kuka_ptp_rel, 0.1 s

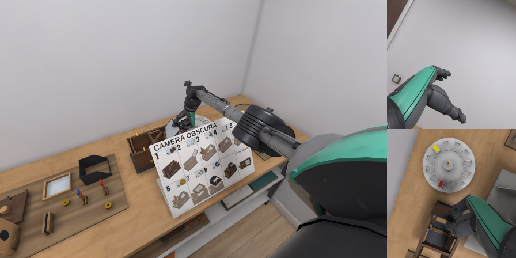R joints 60 25 -46 34 63 -70 101, 653 -273 147, 31 73 -61, -3 -64 -77, 2, tips 15 36 124, 24 52 126, 6 53 125, -11 43 56, -22 42 51. L joints 21 44 54 115 82 -73 47, 381 459 681, 69 -71 -15, -69 -58 -44, 96, tips 15 12 123, 21 -106 124, 4 -106 125, -13 -107 122, -28 -104 102. Torso joints 419. Base. Head -30 41. Camera 76 -42 666, 65 -37 -66, -50 -87 0

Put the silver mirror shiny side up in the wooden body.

R: GRIP(3.6)
R: SET_middle({middle_x 0.0, middle_y 1.0, middle_z -0.1})
